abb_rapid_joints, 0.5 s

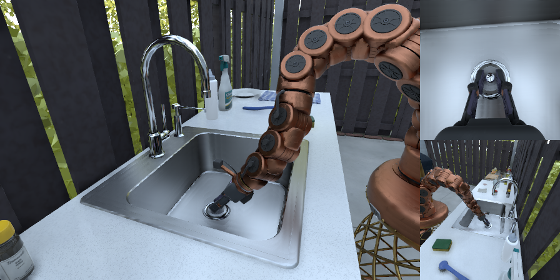R joints -30 15 25 32 -154 17 -46, 613 150 766, 65 -2 -76, -3 -100 0, 24. Torso joints 570. Camera 375 699 1261, 38 -83 -41, -92 -39 -5
MoveAbsJ [-30.3,14.8,25.2,31.8,-153.9,16.8,-45.8], vmax, fine, tool0;
g_MoveTo 23.6;
Set_torso [570.0];

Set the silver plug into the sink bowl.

MoveAbsJ [-30.3,14.7,25.0,31.7,-153.2,16.7,-46.0], vmax, fine, tool0;
g_MoveTo 38.9;
